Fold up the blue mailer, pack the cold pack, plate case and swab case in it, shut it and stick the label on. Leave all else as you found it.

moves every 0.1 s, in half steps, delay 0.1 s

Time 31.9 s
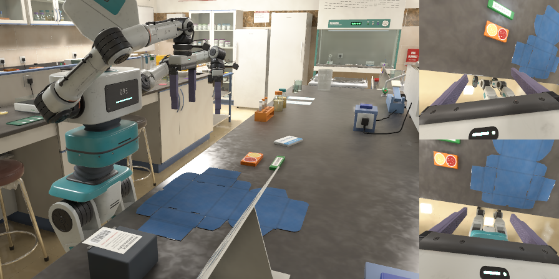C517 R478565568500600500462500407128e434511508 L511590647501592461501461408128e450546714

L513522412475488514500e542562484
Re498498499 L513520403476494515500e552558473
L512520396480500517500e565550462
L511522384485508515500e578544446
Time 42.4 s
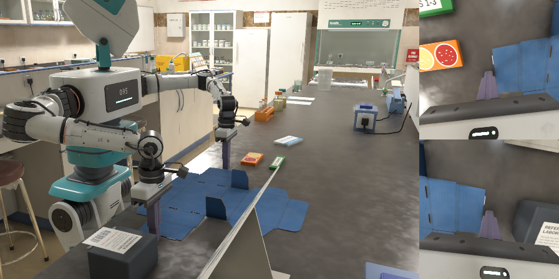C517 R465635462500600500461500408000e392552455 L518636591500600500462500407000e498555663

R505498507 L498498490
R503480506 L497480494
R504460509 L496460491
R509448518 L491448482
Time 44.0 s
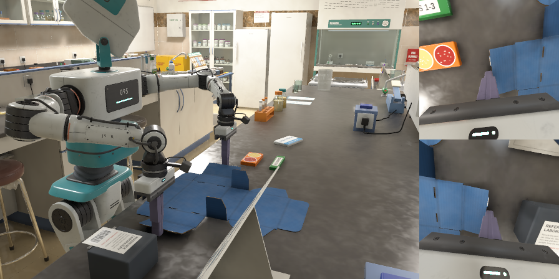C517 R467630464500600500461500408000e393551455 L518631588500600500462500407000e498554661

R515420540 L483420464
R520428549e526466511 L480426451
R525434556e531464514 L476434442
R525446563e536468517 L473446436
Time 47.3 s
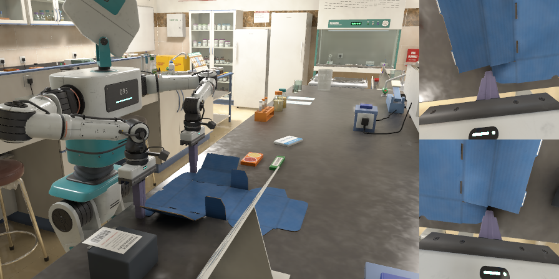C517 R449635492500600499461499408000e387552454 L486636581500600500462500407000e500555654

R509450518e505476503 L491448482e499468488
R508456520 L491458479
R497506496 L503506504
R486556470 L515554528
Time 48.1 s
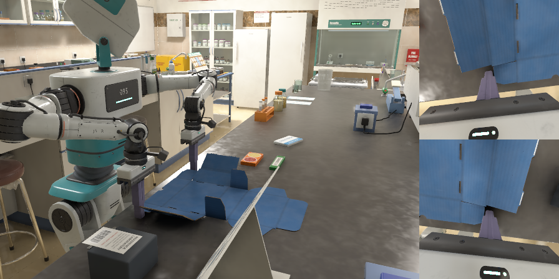C517 R449635492500600500461500408000e386552454 L486635582500600500462500407000e499554655

R512450529515500492500 L488450471484500505500
R517458541523500490500 L485456460477500508500
R520468551523500492500 L479466450477500510500
R524480558520500492500e511492501 L475478444482500509500e501500489
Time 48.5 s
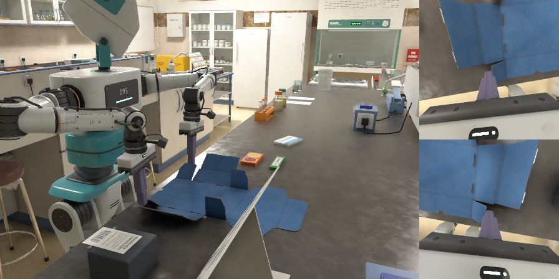C517 R451626496504600508461508408000e383550454 L484626577497600491462491408000e499552657

R526490554520500492500 L477490445482500509500e502502483
R521498550521500491500 L481498447480500508500
R520510549521500491500 L480510451477500508500
R520520549521500491500 L480520451477500508500
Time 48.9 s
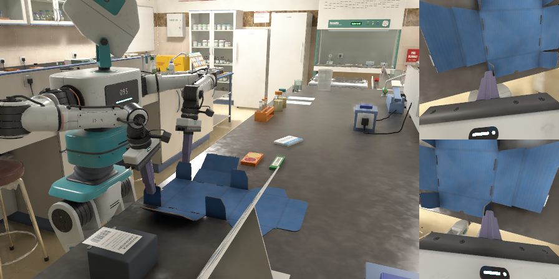C517 R456622508509597523463525411000e385550454 L479622566491597477463475410000e499553655

R518530543514500494500 L482530457486500506500
R514536537 L484536462
R511538526 L489540474
R508538515 L494538486
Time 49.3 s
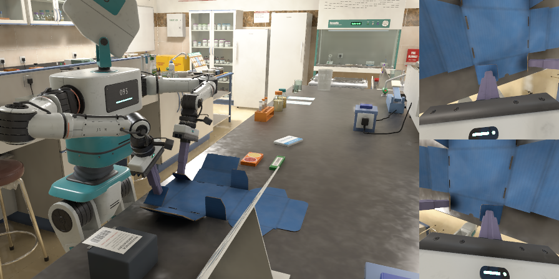C517 R460627518514593534464537414000e389553454 L475627556486593465465463414000e500560651

R503524506 L497522494
R498502499 L500504500
R492474485 L505474516
R485446465e459480496 L514444537502500501500
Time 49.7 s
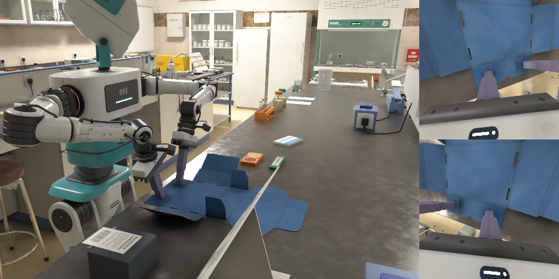C517 R461633521514593534464537414000e391555455 L474633553486593465465462414000e500562649

R477440445488500505500e467470498 L522438557512500495500e497452532
R472450433475500509500 L527450569524500488500e496438516
R477460440474500507500 L527458560522500480500
R481466458477500501500 L521464545513498475500
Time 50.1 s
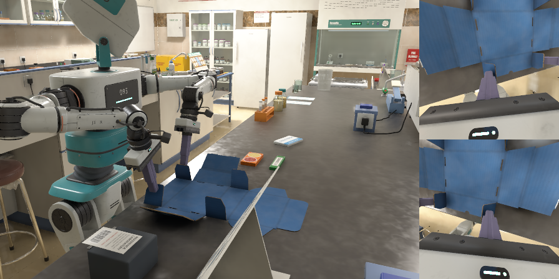C517 R457621510512596526463528411000e384550454 L478621564490596473464471411000e499553656

R487468473478502500500 L517466527508496472500
R491474484480502499537 L517474511506496472537
R495484502480500499500 L520486488508498472500
R497492519480500499500 L521494468508498472500
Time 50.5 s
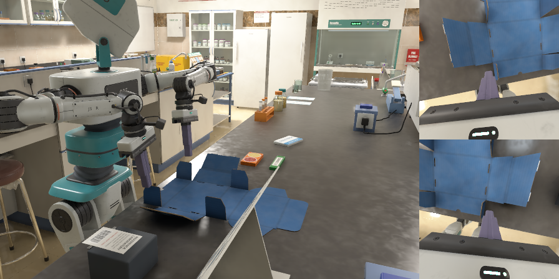C517 R453614503512599510462514408000e383547454 L482614570510597480461485409000e498545655

R500498534481502497500 L522500455506496472500
R504504540483502498500 L521502452505496473500
R501504528489500499500 L512500468502498483500
L506500489501500494500
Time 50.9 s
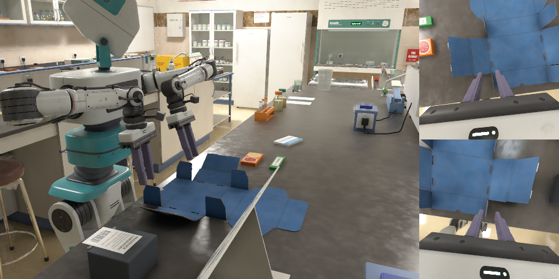C517 R453614508514599497462503408034e394542457 L486614563528595485462497408037e498540639

R499500502 L500500500
hold
hold
hold
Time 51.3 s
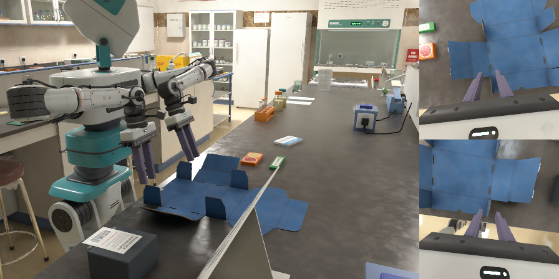C517 R453614511514599494462500408037e395541457 L488614560533593486462500408037e498540636

R505534498496500491500 L509526496496500491503
R511566497493500483472e505522498 L518548491491500482500
R512566499495500484500 L518550491492500480500
R511548501495500488500 L513538493492500485500
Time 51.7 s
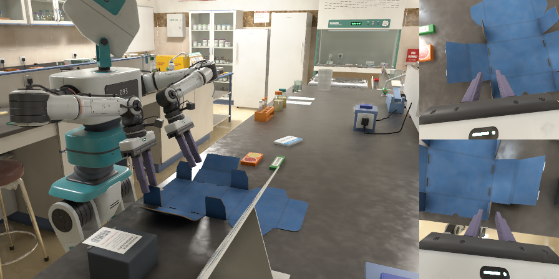C517 R455623510521597491462500408037e396544457 L490620559541589483462500408040e498542635

R504526500 L506522497496500491500
R502508501
R500500500501500498500
R500500500501500498492
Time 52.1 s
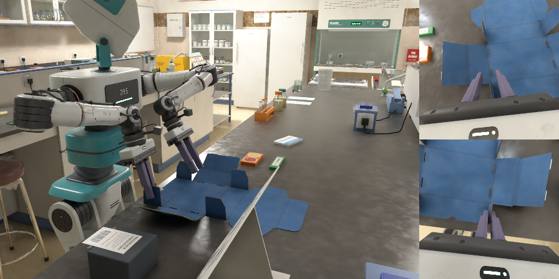C517 R456628510525596489462500408008e398547457 L491624559546586481462500407040e499545633

hold
R501500498501500503500
R504498497506500514500
R506494497510500528500
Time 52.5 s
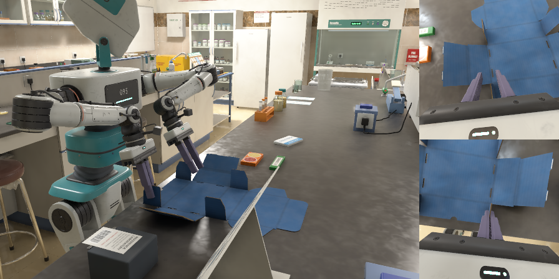C517 R456628510524597490462500408002e397547457 L491624559546586481462500407040e499545633

R509492496512500533500
R509492496514500534500
R511494497514500533500
R512494495514500534500
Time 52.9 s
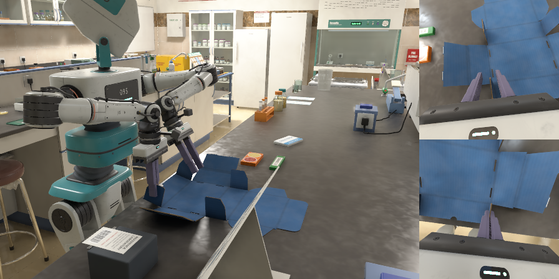C517 R458625509500600500462500407002e403545459 L491624559546586481462500407040e499545633

R512496495514500534500
R511496497514502534500e550502524
R512498495514500534500 Le500496500
R512498495514500534500
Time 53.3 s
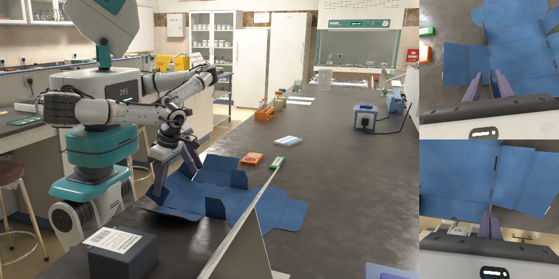C517 R461624508475596511462500408002e413546463 L491624559546586481462500407040e499545633

R512500495514500534500 L500500500
R512500495512500533500 L500502500500500500469
R512502495512500533500 L499500497
R510502494513500532500 L498500495
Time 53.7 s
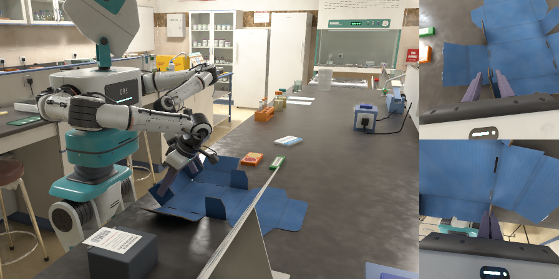C517 R464623507451585520462500408002e425550470 L491624559547586481462500407040e499545633

R506502497508500520500 L498500495
hold
hold
L500500500500500500492
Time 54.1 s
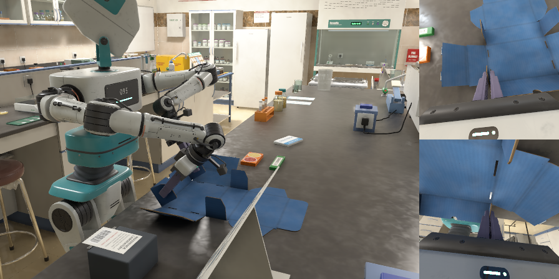C517 R465624507442578524462500408002e432554476 L491624558546586481462500407008e499545632

hold
R499502497499500502518
hold
hold
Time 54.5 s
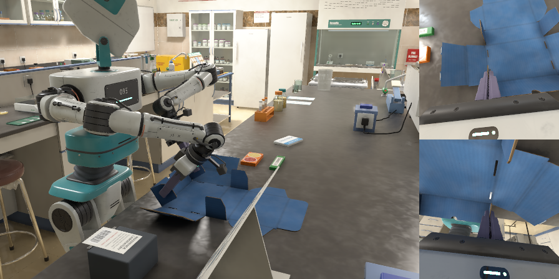C517 R465624507442578524462500408002e432554476 L491624557547586481462499407002e499545631

hold
hold
hold
R504494497499500497514 L500502500503500504500
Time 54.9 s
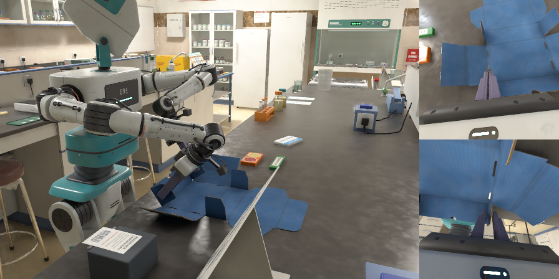C517 R465624507442578524462500408020e432555476 L491624558547586480462499408002e499545632

R523468490496500486500 L505506498506500514500
R547442480491500475500 L510510498511500526500
R564442473487500468500 L511510497513500532500
R572460470486500467500e499460506 L509512496513500532500
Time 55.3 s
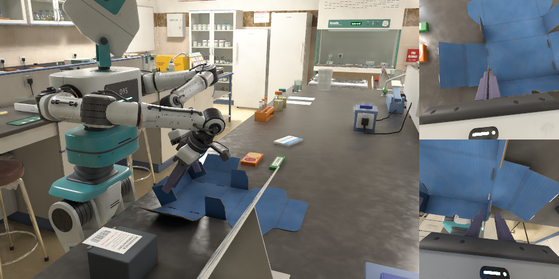C517 R470617504450584521462500408034e431550475 L492625557538591484462500408002e499545634

R581482466486500467500e507472513 L509512496514500530500
R588498463486500467503e510484515 L509514496514500530500
R589508461486500467500e513494514 L509514496514500530500
R589510461486500467500e511496513 L509514496512500529500
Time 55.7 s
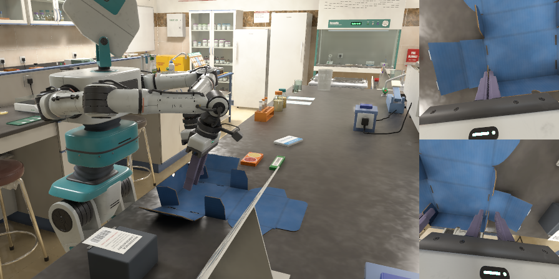C517 R487612497472595511462500408034e432544478 L494627557515599494462500408002e499549633

R589510459486500466500e511498510 L508516497512500529500
R585506463487500468500 L505516498512500529500
R552504478492498480500 L504510497507500517500
R520504492
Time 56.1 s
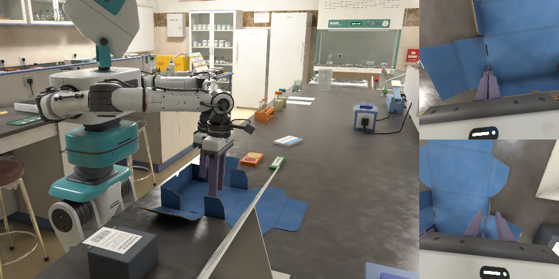C517 R507613488497600501462500408037e435543481 L496630556489599504462500408002e499554628

R503502499499500497500
R500502500
hold
hold
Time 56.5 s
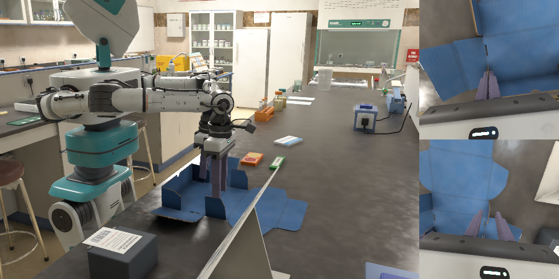C517 R508614488499600500462500407037e435544481 L496630556490599504462499408002e499554628

R503534504503500508497
R504566505508500515472
R507570504507500517500
R506552501504500514500
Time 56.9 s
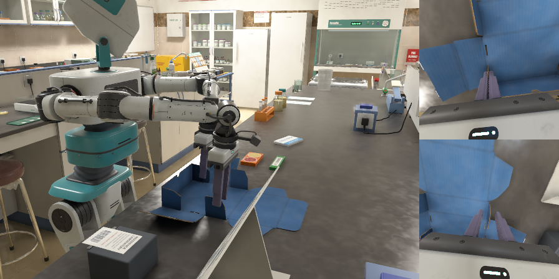C517 R509623488491600504462501408037e439549485 L496630556490599504462499408002e499554628

R504528502
hold
hold
R501500498500500500492
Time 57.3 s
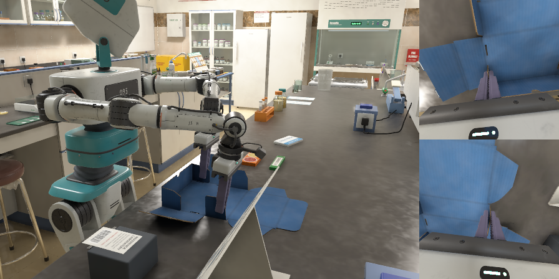C517 R510628489487599505462500407008e444555492 L496630556490599504462500408002e499554628

hold
R501500498499500497500
R498496499494500490500
R496490500490500481500
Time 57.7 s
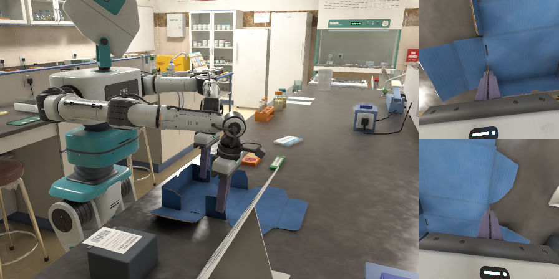C517 R510628489488599506462500407002e443555491 L496630556490599504462500407002e499554627

R493488501489500474500e440458430
R491488500489500469500
R488486501487500468500
R487488502486500467500
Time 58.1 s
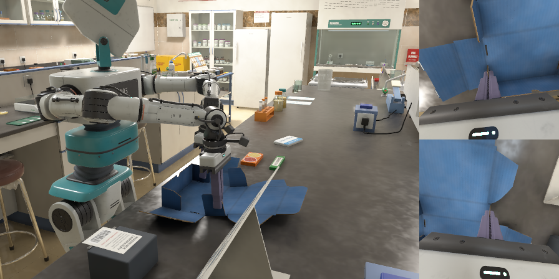C517 R508625489509600496462500408002e432547477 L496630555490599504462499407002e499554628

R489488503486500466500
R487488502486498466500
R486490504486498466500
R486492504486500466500e454488476
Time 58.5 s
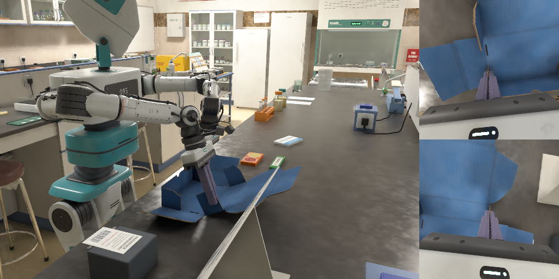C517 R505623490530595487461500408002e419543467 L496630555490599504462499407002e499554628

R486492504486498466500
R484494505486498467500
R484496505486500467500
R484498505486500467500
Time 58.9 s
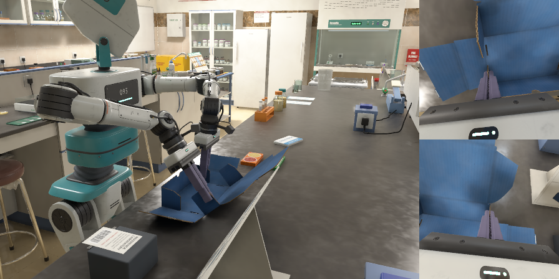C517 R501621492555580477461500408002e410542463 L496630555490599504462500407002e499554627

R486498506486498467500
R486500506486498467500
R482504509488498471500
R477514510e498524499
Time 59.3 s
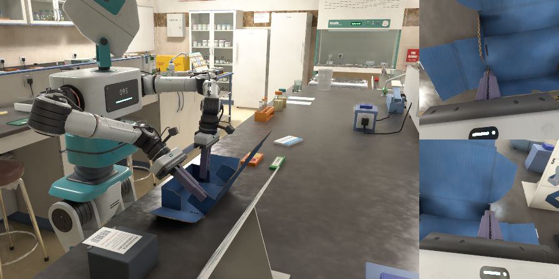C517 R498620493573561469462500408002e406549459 L496630555490599504462500407002e499554627

R473526513499500497500e501512498 L499504502
R469540515
R464554517
R461564518504496514500
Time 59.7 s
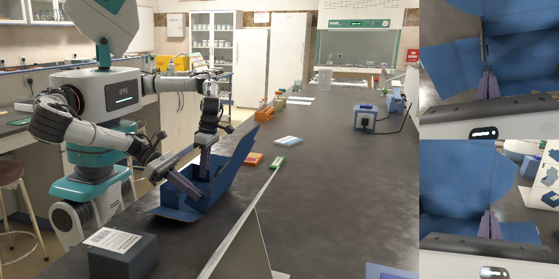C517 R494621495579551466460501408002e406554459 L496630556490599504462500408002e499554628

R464568517
R476562512
R479562509
hold
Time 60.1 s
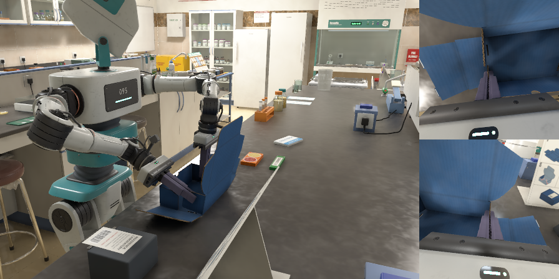C517 R491623496581548465460501408003e406558459 L496630556490599504462500408002e499554628

hold
hold
R496542503
hold
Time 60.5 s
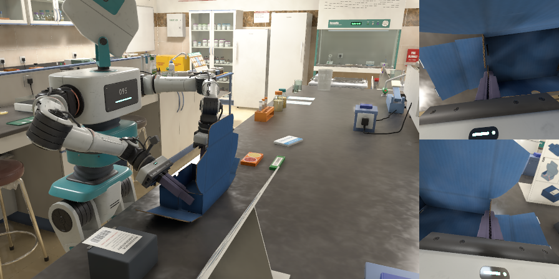C517 R489625497579552467461500408002e405558459 L496630556490599504462500408002e499554628

hold
hold
L504502497
hold
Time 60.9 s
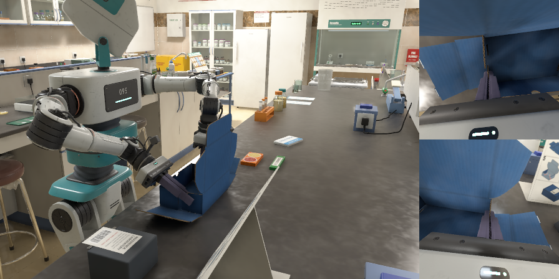C517 R489625497578552467461500408002e405558459 L495630556490599504462500408002e499554628

hold
hold
hold
L504504497500500500514
hold
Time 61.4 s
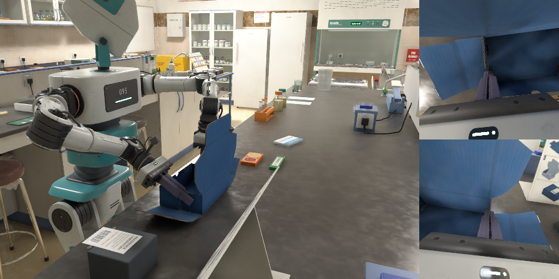C517 R489625497578553467461500408002e405558459 L495630556490599504462500408002e499554628

hold
hold
L503482499
L503440499497500501500
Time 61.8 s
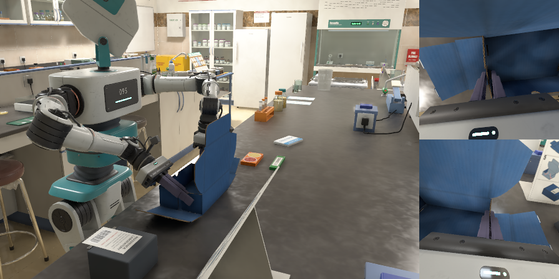C517 R489625497578553467461500408002e405558459 L496630556491599504462500408016e499554628

L508412506494500499500
L521412525493500496500
L537436546493502496500e501464562
L549468569495502497500
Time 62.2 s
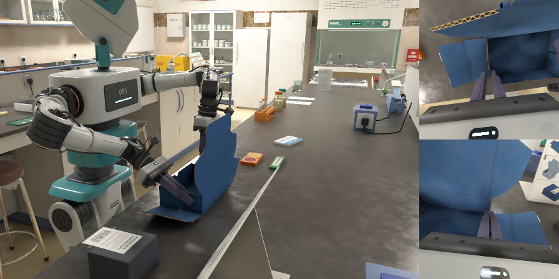C517 R489625497578553467461500408002e405558459 L497613559492600500462497408016e499547634

L558492583495502497500
L561504586495502497500
L559514585496502498500
L557524584496500498500
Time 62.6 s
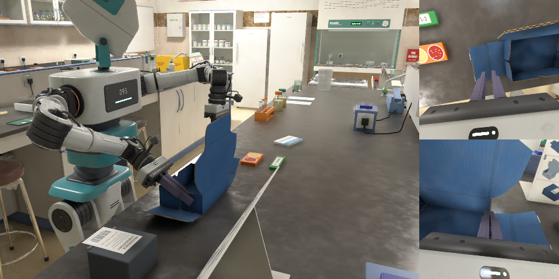C517 R489625497578553467461500408002e405558459 L507609574495600495460493408016e499546653

L547544570494500499500e483522575
L530576538492500503500e488530548
L509568500491500504520
L493514471
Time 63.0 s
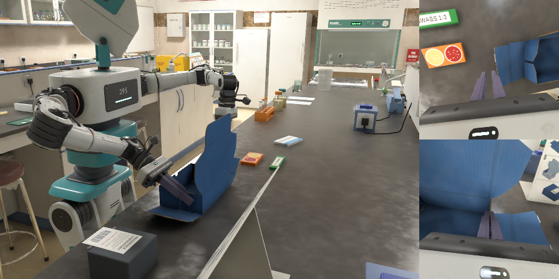C517 R489625497578553467461500408002e405558459 L517616590496599490460489409016e496552669

L483462450500500500539
L477442440
L473444431
L471450426
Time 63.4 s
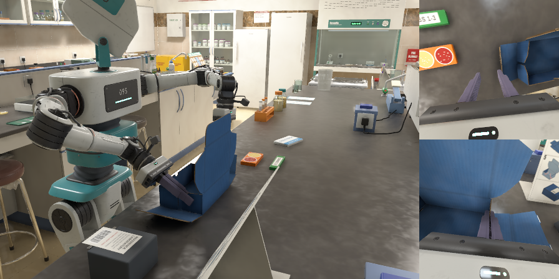C517 R489625497578553467461500408002e405558459 L515616584495599487460486410050e497550663

L469462425
L472474429e505480439
L475490435e502484445
L476506438e501494446
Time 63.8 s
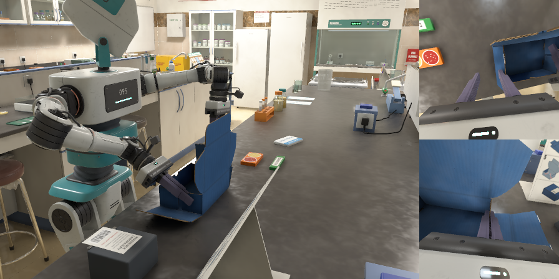C517 R489625497578553467461500408002e405558459 L507605567495599487460486409055e499545649

L479522441497500501500e501506455
L482536448494500503500
L487550461493500505500
L493560474491500504500
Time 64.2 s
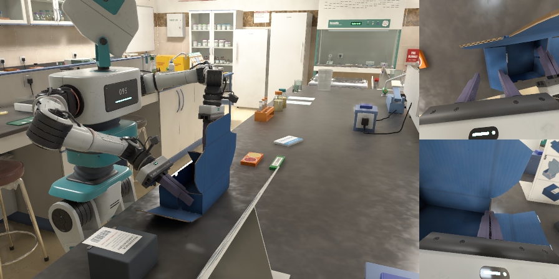C517 R489625497578553467461500408002e406558459 L501608554494599485460484410055e499546639

L499560486495502502495
L500552491503502499500
L502544492508500497489
L504540497514500494500
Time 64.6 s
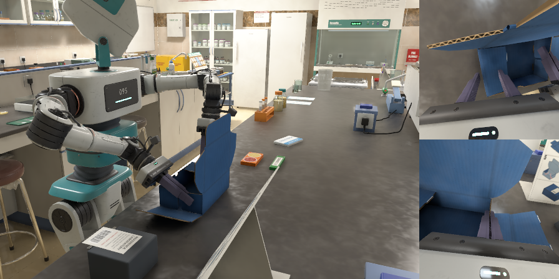C517 R489625497578553467461500408002e405558459 L500618551493598481460480411055e500553637

L506538501517500493483
L505538503517500493500
L504538505514500494495e494496468
L506534506512500495500e495496475
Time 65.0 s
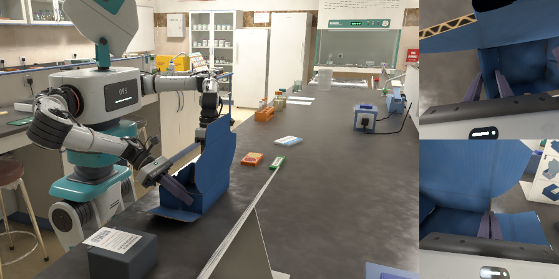C517 R489625497578553467461500408002e405557459 L500627550497600493459492409038e499554630

L510522507508500497475e498504490
L512506515
L510502515503500499490
L508504511504500497490
